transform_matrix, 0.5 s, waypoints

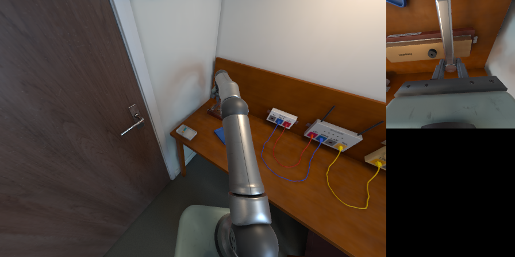R 795 40 877, 21 -13 -97, 53 85 0, 28. Camera 11 158 1459, 66 7 -75, 10 -99 0
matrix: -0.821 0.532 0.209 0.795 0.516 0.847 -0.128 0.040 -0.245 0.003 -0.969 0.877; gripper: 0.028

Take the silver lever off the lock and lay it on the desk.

matrix: -0.800 0.531 0.279 0.758 0.502 0.847 -0.174 0.107 -0.329 0.001 -0.944 0.877; gripper: 0.018
